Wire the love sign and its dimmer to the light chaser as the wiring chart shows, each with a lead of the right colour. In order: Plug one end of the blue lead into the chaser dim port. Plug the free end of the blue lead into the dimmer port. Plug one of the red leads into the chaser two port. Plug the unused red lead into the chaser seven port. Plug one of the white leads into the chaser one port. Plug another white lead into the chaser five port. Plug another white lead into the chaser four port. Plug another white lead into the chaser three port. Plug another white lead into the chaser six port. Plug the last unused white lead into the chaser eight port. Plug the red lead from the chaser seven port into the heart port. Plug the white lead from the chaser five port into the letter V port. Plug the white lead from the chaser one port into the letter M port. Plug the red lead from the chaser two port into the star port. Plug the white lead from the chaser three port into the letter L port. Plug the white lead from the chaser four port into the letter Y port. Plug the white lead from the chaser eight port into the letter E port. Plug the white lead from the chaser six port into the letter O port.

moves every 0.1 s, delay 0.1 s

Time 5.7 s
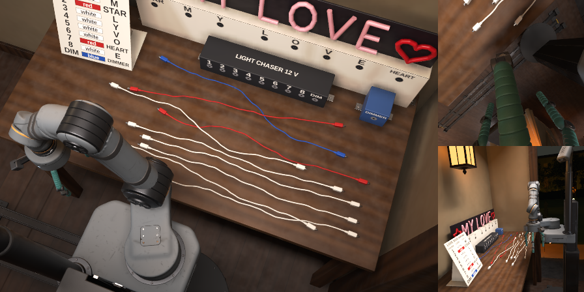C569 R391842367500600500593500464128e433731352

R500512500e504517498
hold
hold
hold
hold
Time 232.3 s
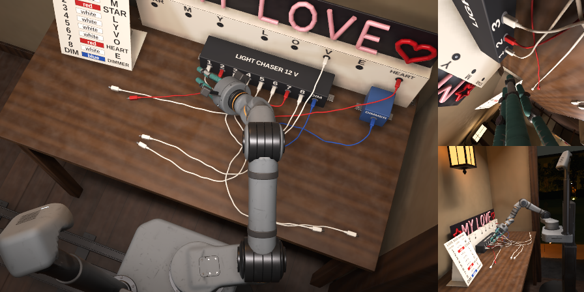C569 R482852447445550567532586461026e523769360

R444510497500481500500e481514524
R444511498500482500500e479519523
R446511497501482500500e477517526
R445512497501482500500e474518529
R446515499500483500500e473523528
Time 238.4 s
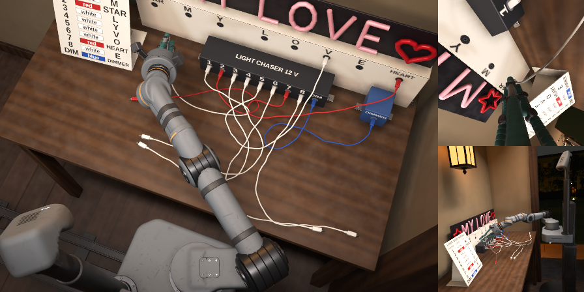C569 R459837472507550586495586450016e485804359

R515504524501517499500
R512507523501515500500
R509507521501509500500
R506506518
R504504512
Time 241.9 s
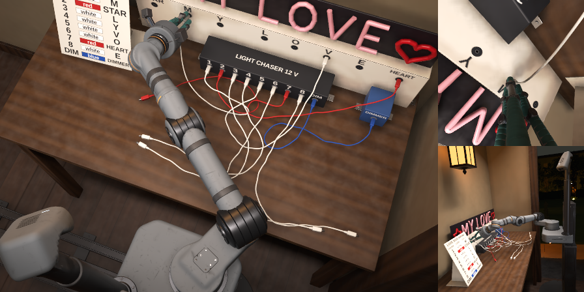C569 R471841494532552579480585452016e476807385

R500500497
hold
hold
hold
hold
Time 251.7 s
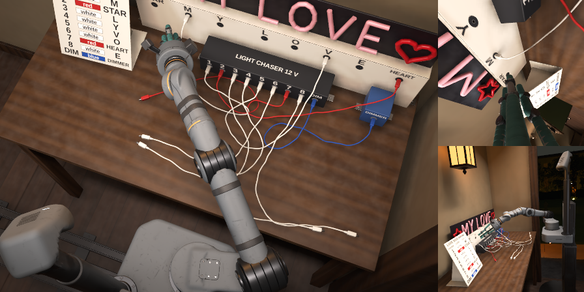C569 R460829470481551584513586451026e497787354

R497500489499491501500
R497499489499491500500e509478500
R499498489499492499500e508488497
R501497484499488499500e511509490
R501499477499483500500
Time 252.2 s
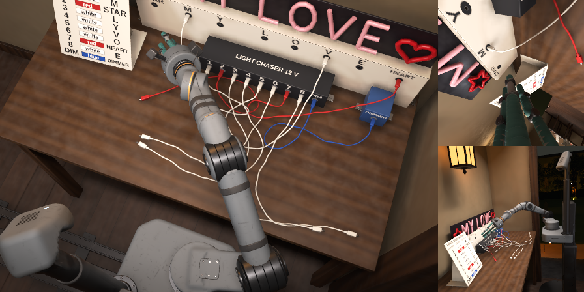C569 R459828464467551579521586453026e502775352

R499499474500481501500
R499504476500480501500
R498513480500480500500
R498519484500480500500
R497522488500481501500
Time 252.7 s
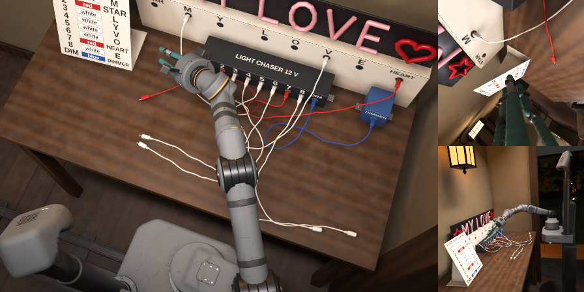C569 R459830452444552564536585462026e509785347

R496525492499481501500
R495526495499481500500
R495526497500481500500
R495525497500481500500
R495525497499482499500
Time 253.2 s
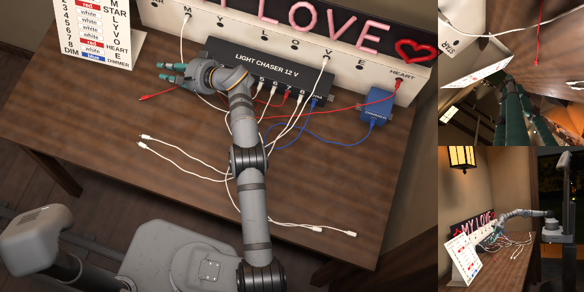C569 R456843448425552540546585476026e517797360

R495525498499482499500
R495525498500482500500
R496525498500482500500
R496525497500482500500
R495524498500484499500
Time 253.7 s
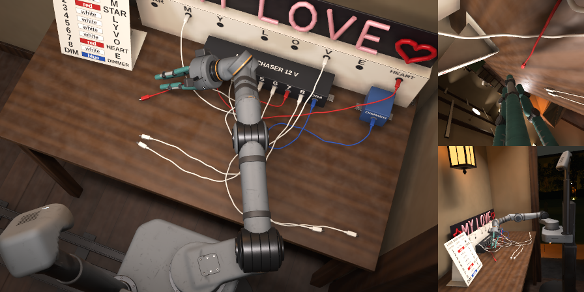C569 R454856446416553512552585493026e518808379

R495523499500486499500
R496520499500491500500
R497518499500495500500
R499512499
R500506500500500499500
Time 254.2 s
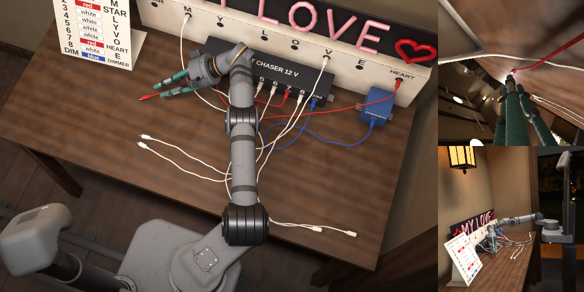C569 R451868445415553493552585505026e513816393

hold
R500501500
hold
hold
R499500500
R491502500e495504499
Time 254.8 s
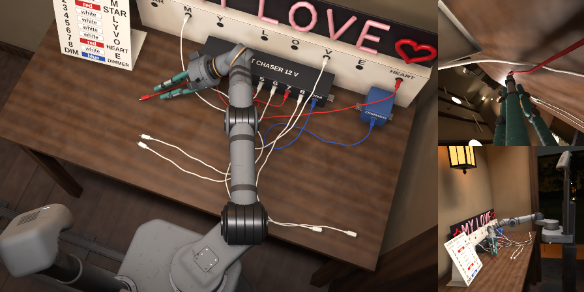C569 R451869445416553493553585505026e513817393

R483504499e491507497
R476507498500501500500e488507496
R476508499e487505499
R482510499
R488512499
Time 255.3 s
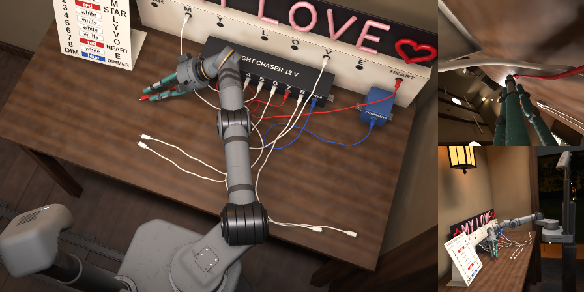C569 R441872445416553493553585504026e508819393

R495511500
R498506500
R500503500
hold
R500501500
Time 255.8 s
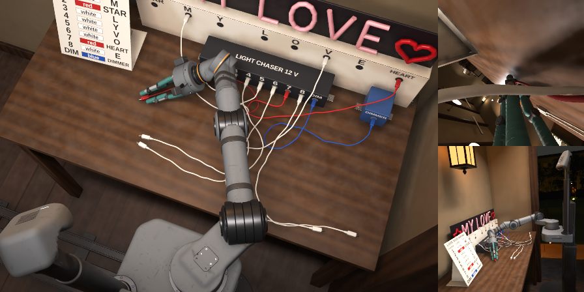C569 R439877444416553494553585504026e506822393

hold
hold
R500501500500500500483
R500502500
hold
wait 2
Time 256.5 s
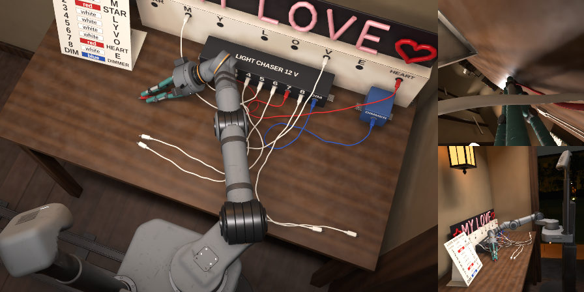C569 R439877444416553494553585504017e506822393

R500499500
R500494501
R500488501499502501500
R500483501498506503500
R500479501496510505500
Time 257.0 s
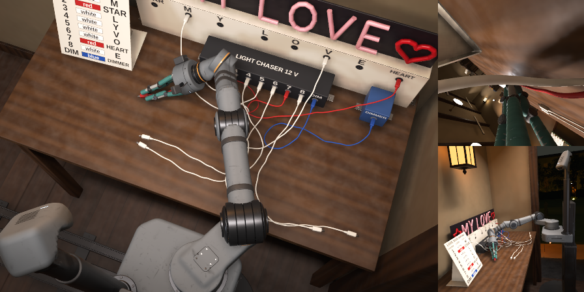C569 R439874445415552495552585502016e506821392

R500476502495513507500
R500475503494515507500
R500475503494516508500
R499475502494516508500
R500476502494516508500
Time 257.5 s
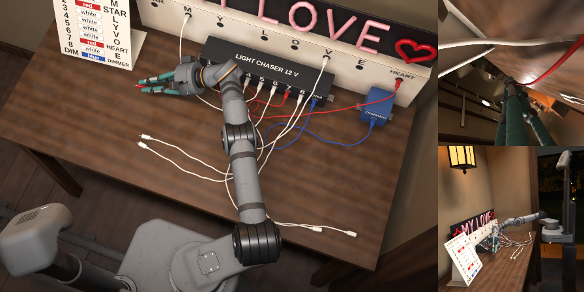C569 R439861446410542514539590481016e512816381

R500475503494516508500
R500475503494516508500
R500476503494516507500
R500476503494516507500
R501476503494515508500
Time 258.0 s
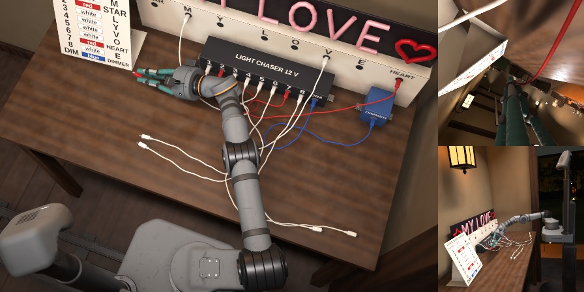C569 R439848448413532538517591462016e512810365

R501476504494515508500
R500476506494516507500
R499478509494516507500
R500480513494516507500
R500484518494516507500
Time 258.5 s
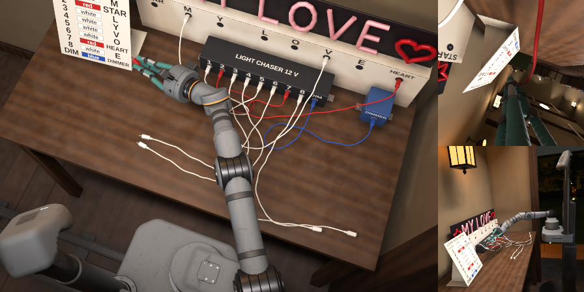C569 R439835451424526559491586450016e507802353

R500487521494517508500
R499493523494517508500
R499496524494516507500
R499500525494516507500
R500502525494517507500
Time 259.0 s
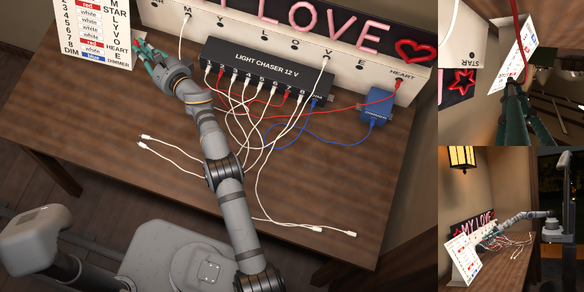C569 R439830463441524577463577447016e501800351

R499503524494517507500
R499502524494517507500
R500504525494517507500
R500505525495517507500
R500505524495517507500
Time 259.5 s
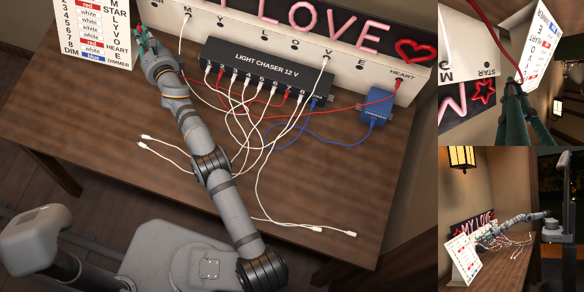C569 R439832476463528589438564454016e493805357

R501505523494517507500
R501507523494517507500
R502509523494517507500e477504524
R503511523495516507500e479502524
R504512521496513506500
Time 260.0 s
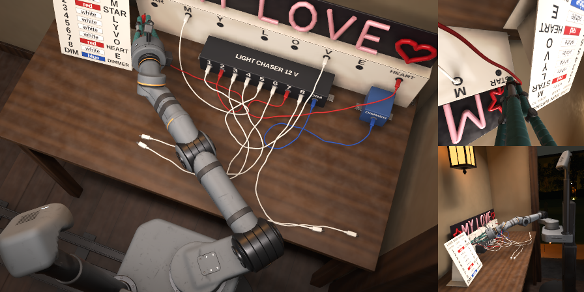C569 R441836489487535593418549470016e483810369

R504513519498509503500
R504512515499504501500
R503509510
R502505505
hold
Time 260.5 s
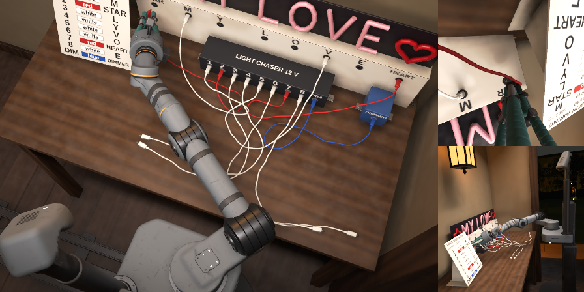C569 R443842497495537593413544478016e477813378

hold
hold
R500500501
hold
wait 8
R503501505504500498500e500505501
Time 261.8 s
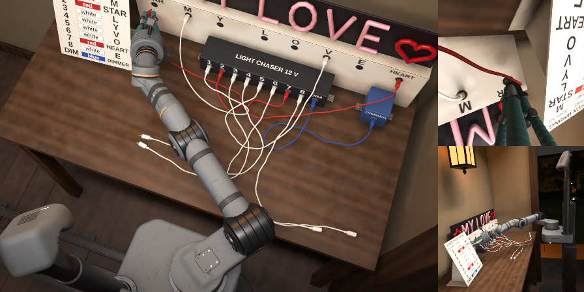C569 R443843497495537593413545478016e477813379

R506502509508500497500
R505503509506500498500e502511503
R503501507e501500503
R503500507e500494507
R503500508e499496508
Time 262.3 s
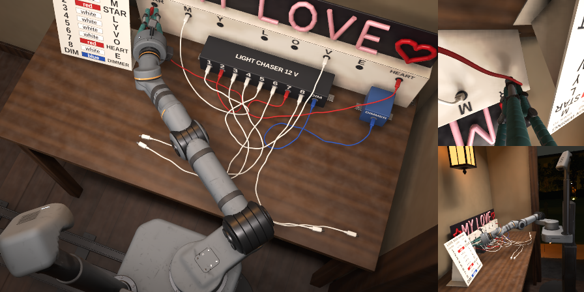C569 R445843501496530595415549481016e478816380

R504500510e500497508
R504500511
R505500511
R507500510
R507500510
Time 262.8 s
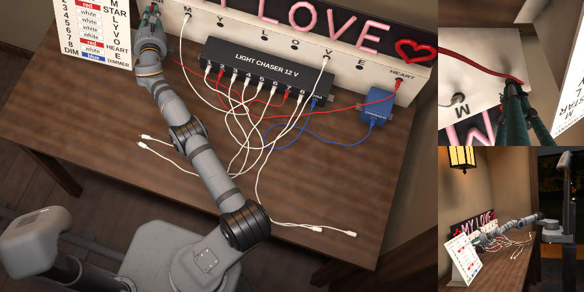C569 R445843503495531595415548480016e477814383

hold
R505500505
R504500500
R503499499
R503499499
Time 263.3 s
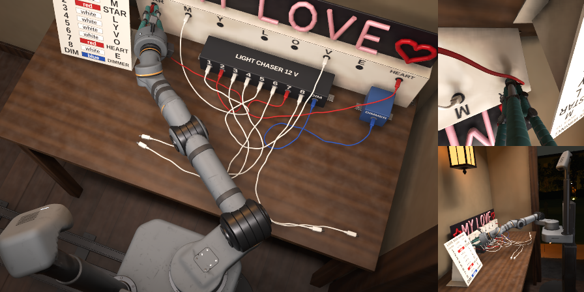C569 R445843503495531595415548480016e478815382

hold
hold
hold
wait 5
R502500500500497500500
R503500501501494500500
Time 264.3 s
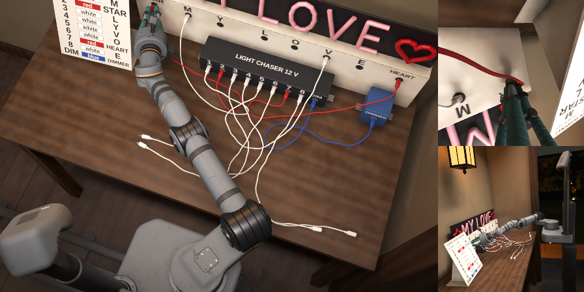C569 R445843503495531595415549480016e478815382

R503500505
R504500509500499500500
R504499511
R506499512
hold
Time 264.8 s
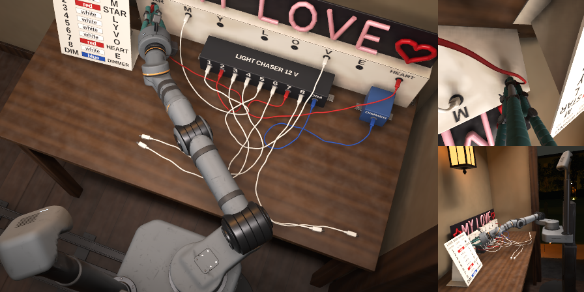C569 R445844503489531594416548474016e481814383

R507499510
R505499505
R503499500
R503499499
R502499499
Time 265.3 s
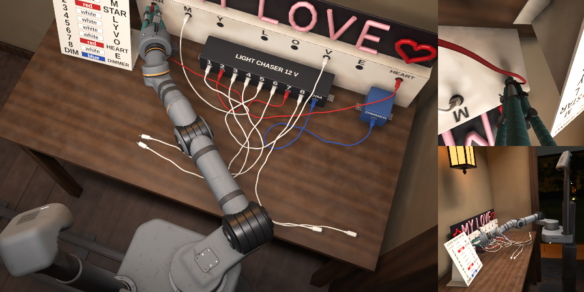C569 R445844503489530595416548475016e481814382

hold
hold
hold
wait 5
R500499497
R499499495
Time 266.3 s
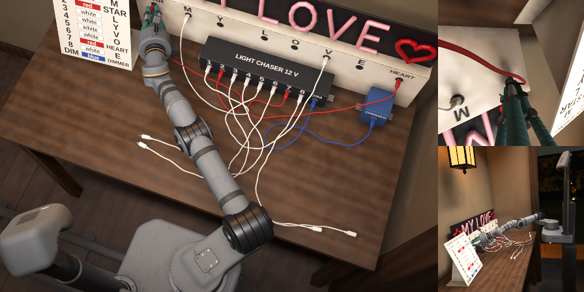C569 R445844503489530595416548475016e481815382

R497500493
R496500491
R496500491
R496500492
R498500495
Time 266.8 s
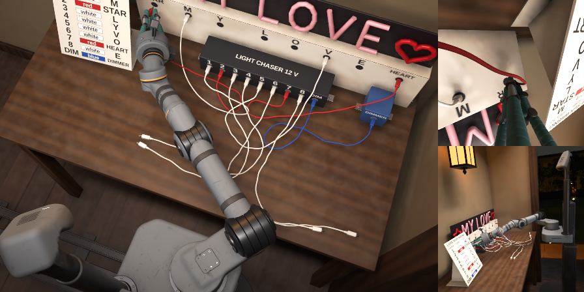C569 R444844499490530595416549476016e481815379

R498500497
hold
R500500499
hold
hold
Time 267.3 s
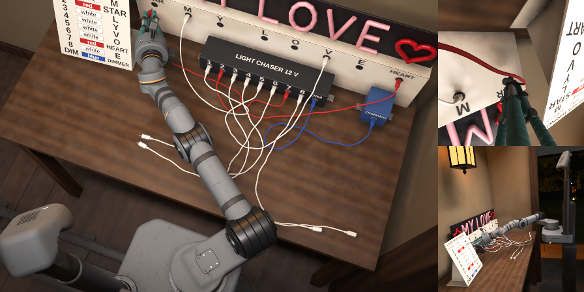C569 R443843498490530595416549476016e480815378

hold
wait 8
R502500505499498500500
R504500509498496500500
R505500509
R503499506
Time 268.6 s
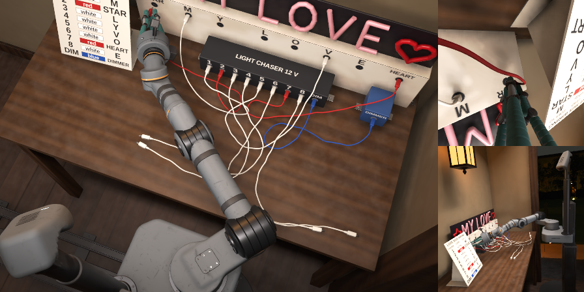C569 R444844500487531594417548473016e482813379

R502499506
R503500508
R505500510
R505499511
R505499511
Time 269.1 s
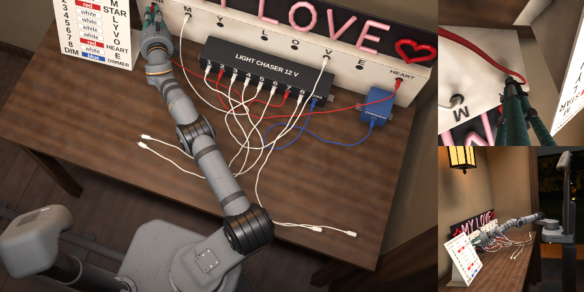C569 R446843503486532594417548471016e482812382

R506499511
hold
hold
R505499505
R503499500
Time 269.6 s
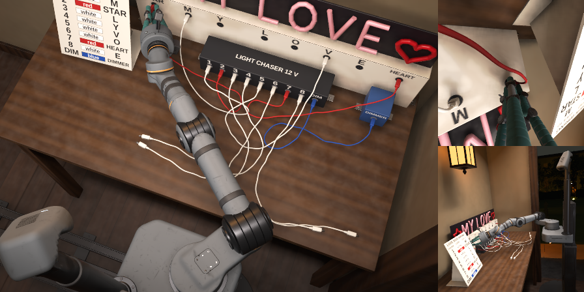C569 R445844504485533593417547470016e482811383

R502499499
R502499499501501500500
hold
hold
hold
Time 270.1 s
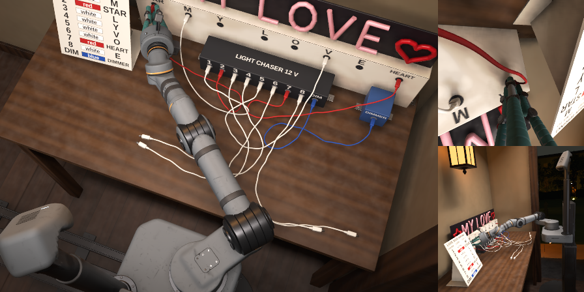C569 R445844503486532594417548471016e482813382

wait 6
R502499500500498500500
R502499501499495500500
R503500505
R503500509
R504500511
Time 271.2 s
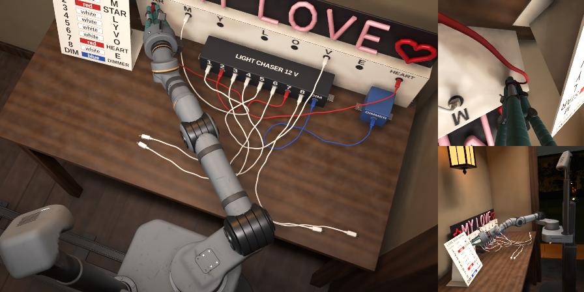C569 R446844503481533592418547466016e485810383

R506499512
R506499511
hold
R504499505
R502499500
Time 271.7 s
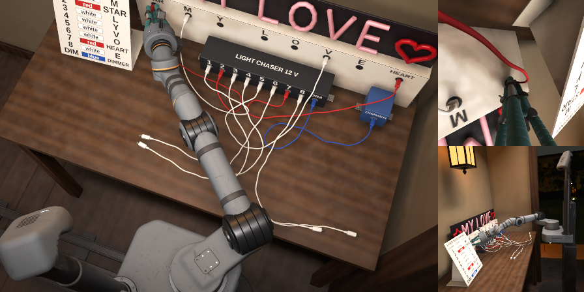C569 R446844504480534592419547465016e484810384

R502499499501501500500
hold
hold
hold
hold
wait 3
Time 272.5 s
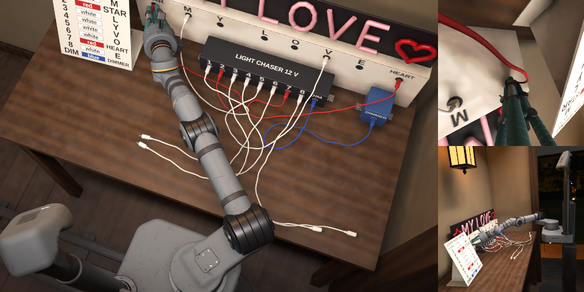C569 R446844504481533592418547466016e485810383

hold
hold
R501499500501501500510
R500498501
R500498501500500500500
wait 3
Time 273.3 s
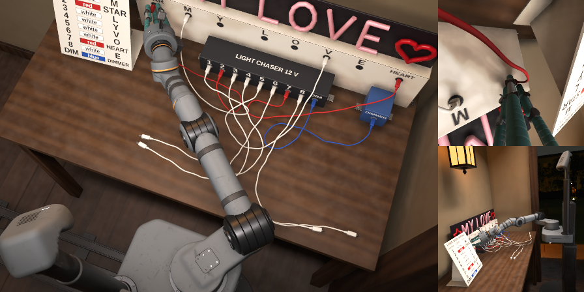C569 R446843504481533593418547467025e485810383

R499500500501502500500
R499500499502504499500
R499500497502505499500
R499499497502506499500
R500500497502506499500
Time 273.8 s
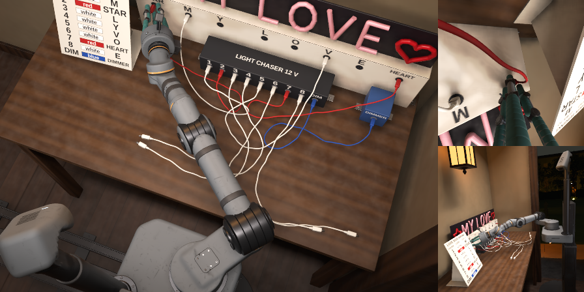C569 R446843504486531594417549472026e483813382

R499499497502505499500
R499500498501503500500
hold
R501500500
hold
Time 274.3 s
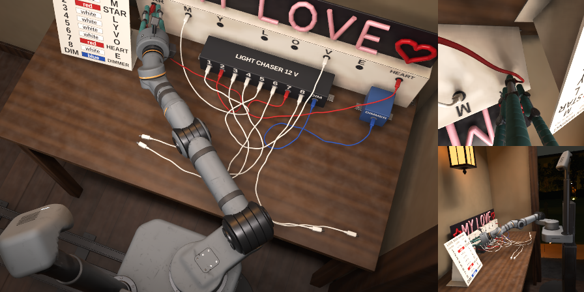C569 R446843502493529596416550479026e479815381

R500500500500500500483
R499501500
R500502500
hold
hold
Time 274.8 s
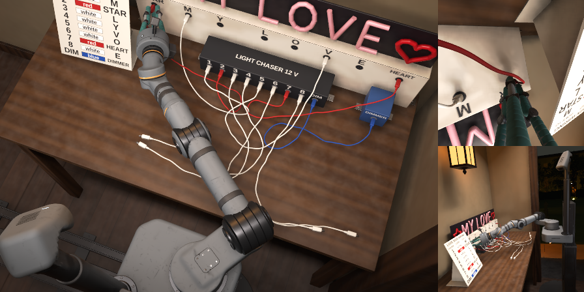C569 R446843502493529596416550479017e479816381

hold
hold
R502500503
R503500507
R504500509
